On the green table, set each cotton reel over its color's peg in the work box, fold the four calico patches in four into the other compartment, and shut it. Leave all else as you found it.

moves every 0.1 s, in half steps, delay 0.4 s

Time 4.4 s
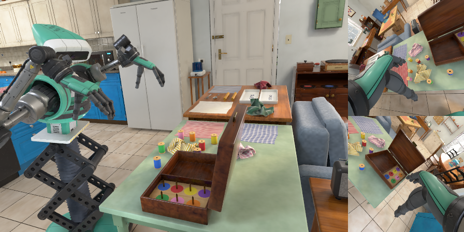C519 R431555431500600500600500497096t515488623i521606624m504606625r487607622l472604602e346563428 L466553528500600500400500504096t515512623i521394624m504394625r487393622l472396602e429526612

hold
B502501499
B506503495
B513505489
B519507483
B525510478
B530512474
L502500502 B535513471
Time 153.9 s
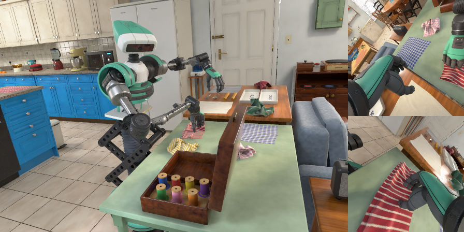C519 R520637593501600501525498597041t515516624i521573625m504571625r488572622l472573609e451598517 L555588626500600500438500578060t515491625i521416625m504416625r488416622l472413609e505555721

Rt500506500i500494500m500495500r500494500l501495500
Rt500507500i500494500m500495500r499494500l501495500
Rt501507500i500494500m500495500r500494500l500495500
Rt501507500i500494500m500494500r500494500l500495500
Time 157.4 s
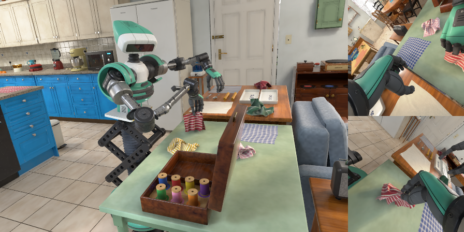C519 R520611592501600502525498597000t514534625i521550626m505549626r488547621l472549609e458590515 L555588626500600500438500578060t515491625i521416625m504416625r488416622l472413609e505555721

R500490500
hold
hold
hold
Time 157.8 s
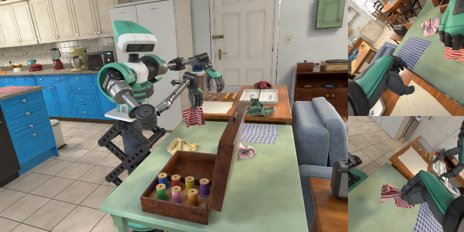C519 R520603593501600502525498597000t514534625i521550626m505549626r488547621l472549609e460587515 L555588626500600500438500578060t515491625i521416625m504416625r488416622l472413609e505555721

hold
hold
hold
hold
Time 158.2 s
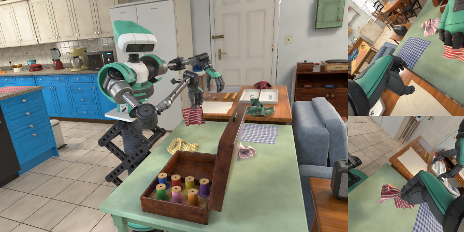C519 R520602593501600502525498597000t514534625i521550626m505549626r488547621l472549609e461587515 L555588626500600500438500578060t515491625i521416625m504416625r488416622l472413609e505555721

hold
hold
R490494484500506500500
R482490465500512500500
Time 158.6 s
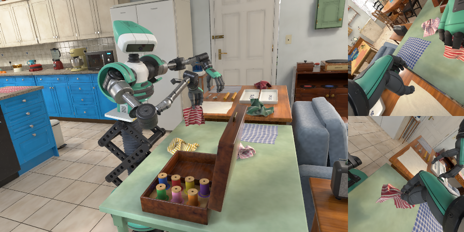C519 R520602593501600502525498597000t514534625i521550626m505549626r488547621l472549609e461587515 L555588626500600500438500578060t515491625i521416625m504416625r488416622l472413609e505555721

R472488445500518500500
R466486434498522502500
R462482428498524502500
R464482428498526502500
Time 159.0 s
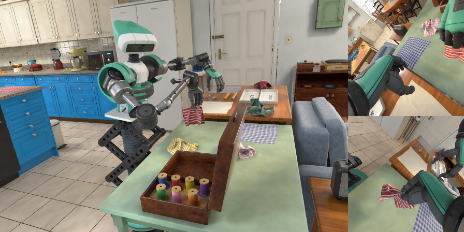C519 R519602592501600502526498596000t514534625i521550626m505549626r488547621l472549609e460587514 L555588626500600500438500578060t515491625i521416625m504416625r488416622l472413609e505555721

R464484428500526500500
R464486428500526502500t502515495
R462488428498528502500
R462490426498530502500
